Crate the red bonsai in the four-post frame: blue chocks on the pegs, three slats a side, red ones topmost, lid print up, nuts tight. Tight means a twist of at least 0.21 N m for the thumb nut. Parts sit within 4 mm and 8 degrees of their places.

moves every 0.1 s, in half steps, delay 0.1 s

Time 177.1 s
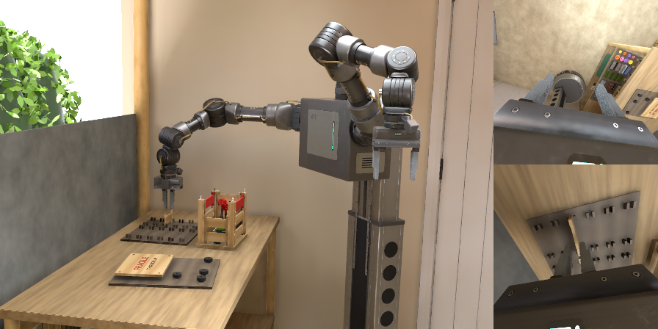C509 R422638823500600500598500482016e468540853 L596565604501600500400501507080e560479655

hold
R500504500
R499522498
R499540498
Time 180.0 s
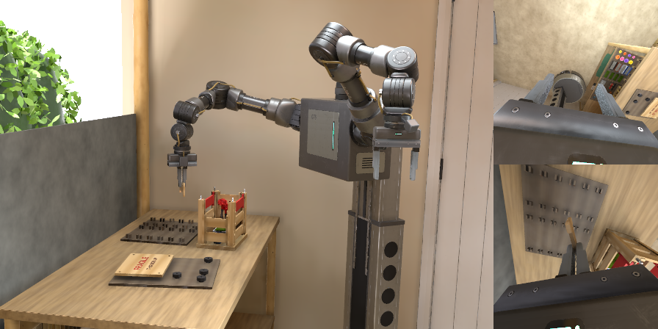C509 R439609799500600500595500531005e470520848 L596565604501600500400501507080e560480655

R549460437501462497500e503460456
R549466437501462497500e506452448
R546474435500462500500e506458448
R548480435500462500500
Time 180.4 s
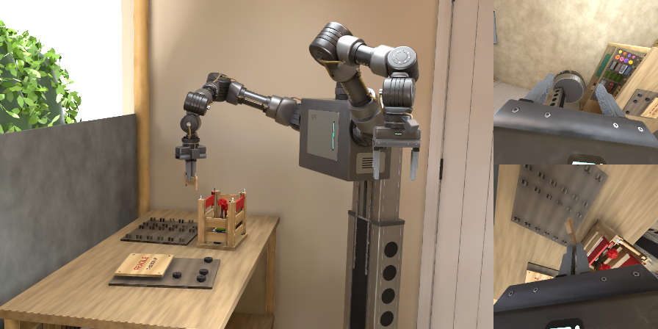C509 R450600784500600500581500558005e471509837 L596565604501600500400501507080e560479655

R550488434499460498500
R548494435499462498500
R547500437500462500500
R546500435500462500500
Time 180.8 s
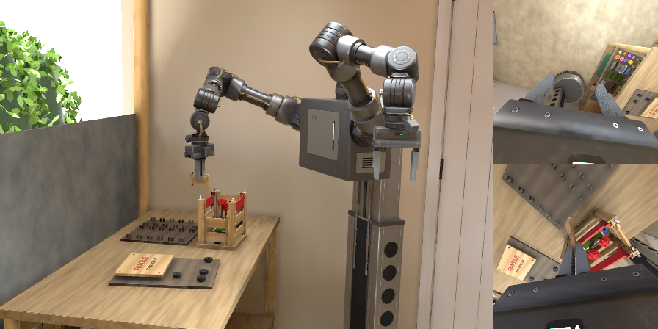C509 R460598771500600501562499578005e471507826 L596565604501600500400501507080e560479655

R546500435500462500500
R549500437497462499500
R549502437497462499500
R545508443500466500500
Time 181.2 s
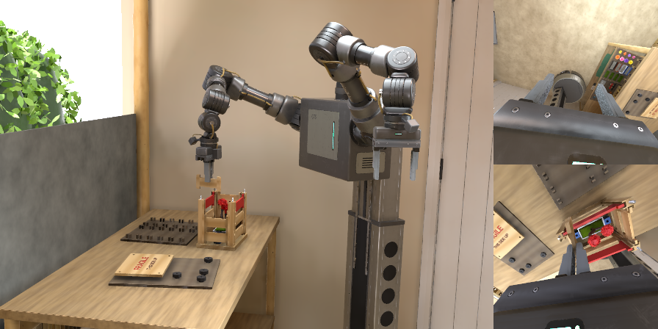C509 R469598759500600500542500591005e471506816 L596565604501600500400501507080e560479655

R531520458500476500500
R517530477500486500500e501512470
R507524491
hold
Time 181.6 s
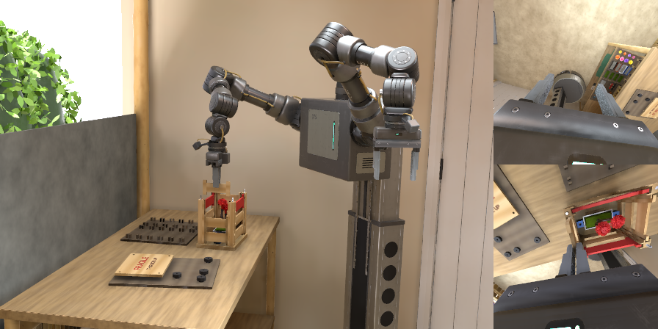C509 R476602750500600501524499597005e473508806 L596565604501600500400500507080e560479655

R501502502
hold
R500500500500498500500
hold
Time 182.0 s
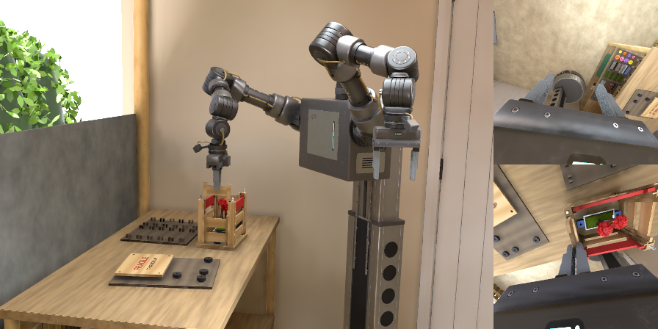C509 R476603750500600500524500597005e472508806 L596565604501600500400500507080e560479655

hold
hold
R501510502
R498522501502502499500
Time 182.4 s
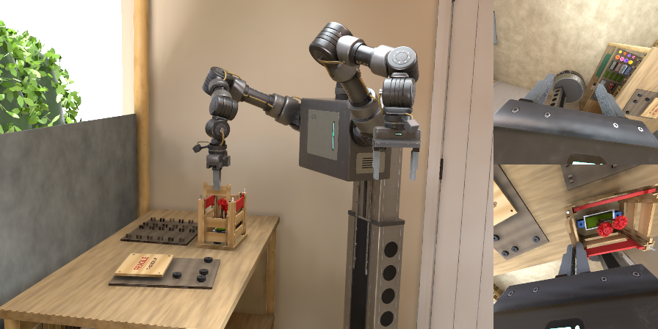C509 R476604750500600500523500597005e472508806 L596565604501600500400500507080e560479655

R498530501
R500532500
R500542500
R500552500
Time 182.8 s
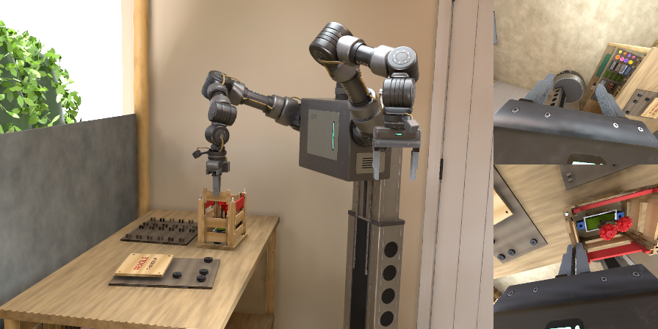C509 R476611750501600501524499597005e471513804 L596565604501600500400501507080e560479655

R501552502
R501542502
R500526500
hold
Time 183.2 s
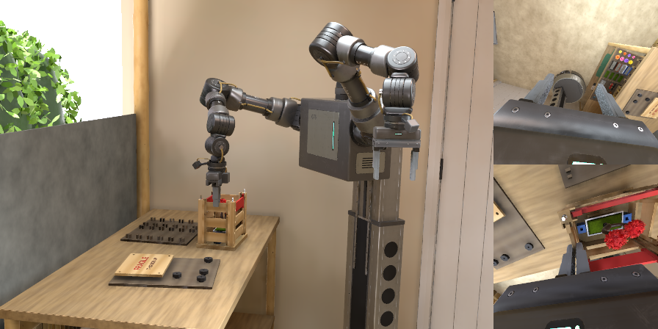C509 R475619750501600501524499597005e470519803 L596565604501600500400501507080e560479655

hold
R501500502
hold
R500500500500500500511
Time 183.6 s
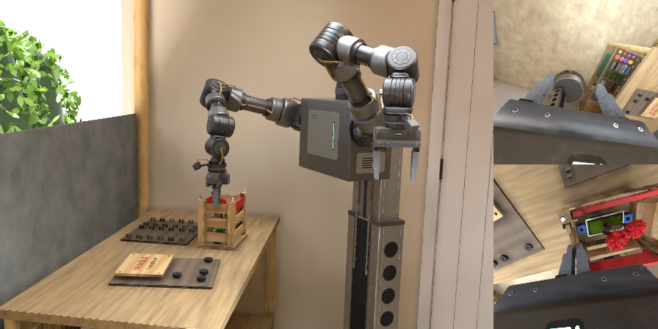C509 R475619750501600501524499597005e469520802 L596565604501600500400501507080e560479655

hold
hold
hold
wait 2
R500486500
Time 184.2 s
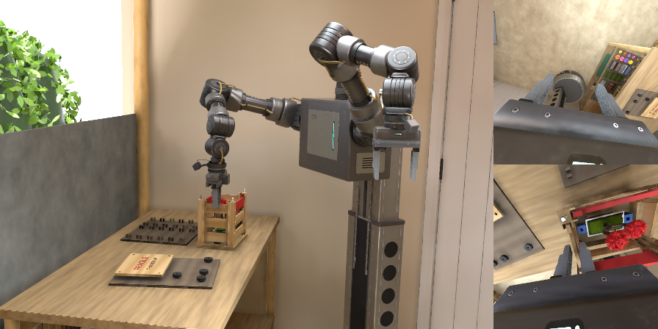C509 R475619750501600501524499597016e469520802 L596565604501600500400501507080e560479655

R500462500
R501438502
R501424502
R501426502
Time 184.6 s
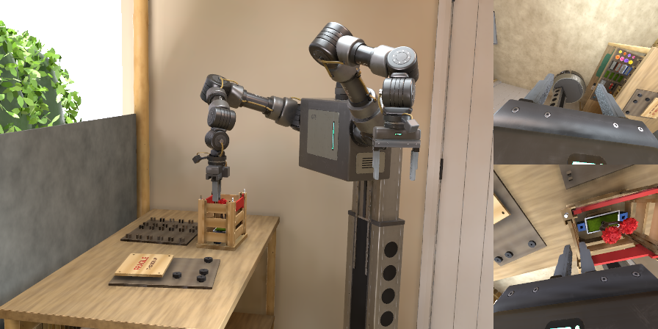C509 R475609750500600501524499597016e471512805 L596565604501600500400501507080e560479655

R500440500
R500462500
hold
hold
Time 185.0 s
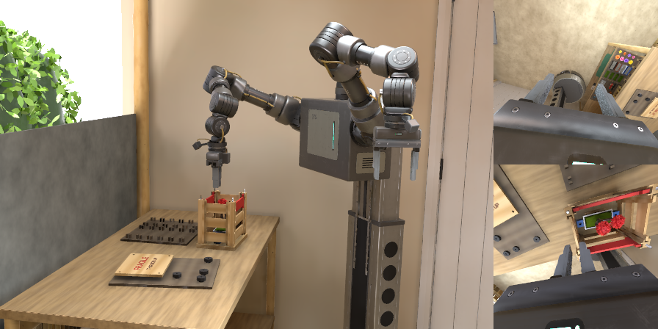C509 R476600750500600501524499597016e473507806 L596565604501600500400500507080e560479655

hold
hold
B499500500
B492500500
B481500500
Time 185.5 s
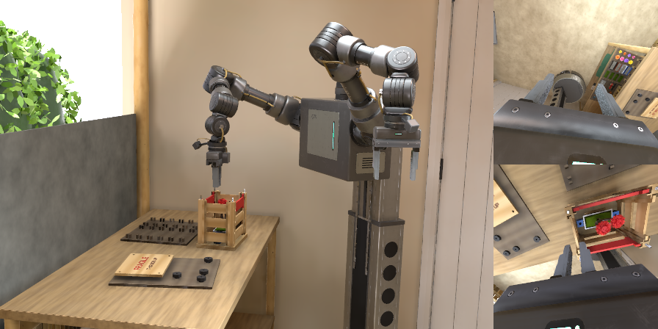C509 R476600750501600501524499597016e474507806 L596565604501600500400501507080e561479655

B475500500
B480500500
B491500502
B499500508
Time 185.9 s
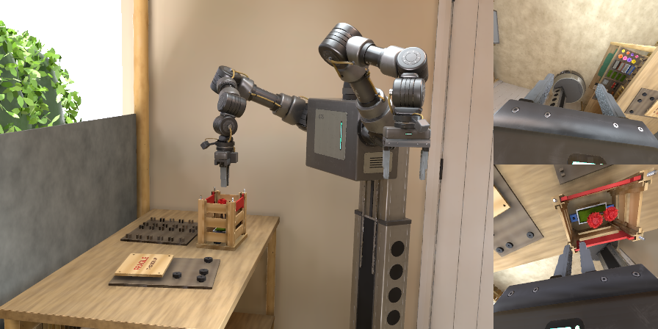C509 R485599754500600501524499597016e481507809 L606565609500600500400500507080e569479658

B502500517
B501500527
R506496498 L508500499 B500500537
B500500546
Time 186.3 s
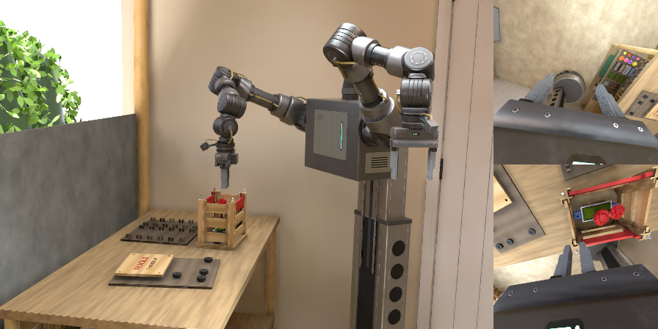C509 R483601746501600501519498598016e479507800 L612565607501600501400501501080e577480655

B500500555
B500500561
R494504496500498500500 L495502498 B500500567
B500500572
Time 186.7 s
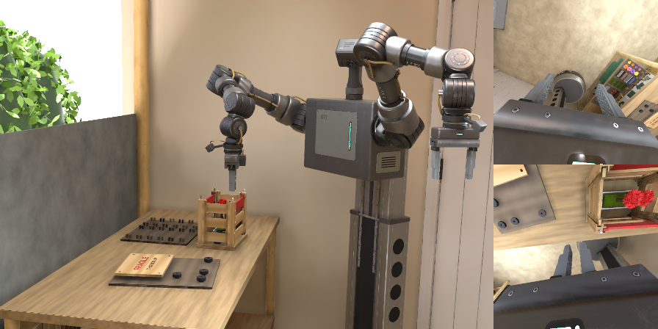C509 R491600729500600501504499600016e477507783 L638565610500600500401500487080e593479652

B500500577
B500500579
B500500581
B500500583
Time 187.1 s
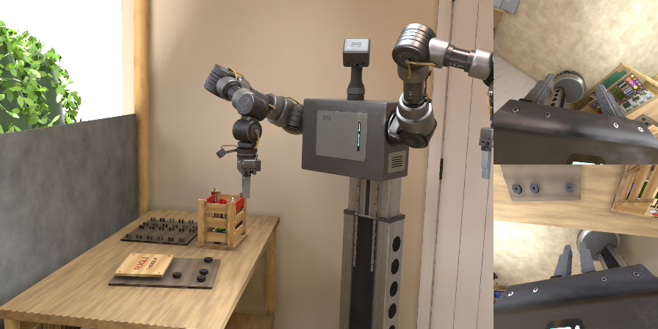C509 R504600703500600501481499598016e478507753 L674565621500600501406500465080e620479652

L498498501 B500500581
B500500580
B500500577
B500500572
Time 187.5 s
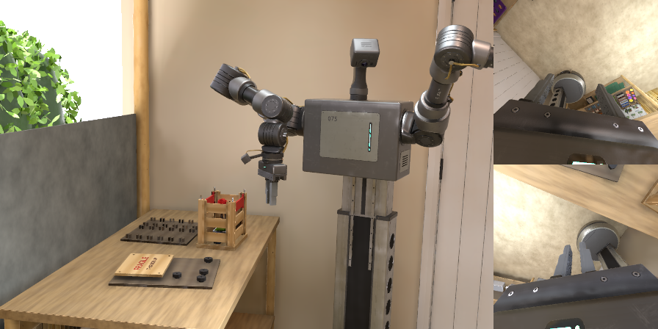C509 R524600680500600501458499591016e488507723 L709565641500600501417501444080e650479658

B500500567
B500500560
L496498500 B500500554
B500500546
